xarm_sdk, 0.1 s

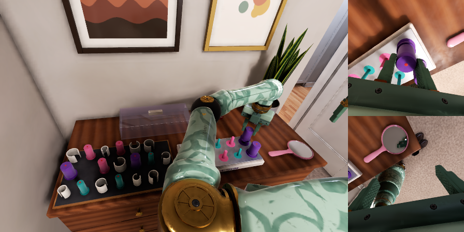R 495 -356 250, 0 0 -100, 0 -100 0, 110. L 527 -33 116, 0 0 -100, -46 -89 0, 37. Base. Camera -56 275 638, 77 4 -64, 10 -99 6
right.set_servo_cartesian([495.1, -355.6, 249.7, -180.0, 0.1, 0.0])
right.set_gripper_position(850)
left.set_servo_cartesian([526.9, -33.2, 115.6, -179.8, 0.1, -27.6])
left.set_gripper_position(287)
base.move(0.0, 0.0, 0.0)

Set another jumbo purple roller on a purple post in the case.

right.set_servo_cartesian([495.1, -355.6, 249.8, -180.0, 0.0, 0.0])
left.set_servo_cartesian([526.5, -33.7, 99.1, -179.7, -0.1, -27.6])
left.set_gripper_position(209)
base.move(0.2, 0.1, 0.0)
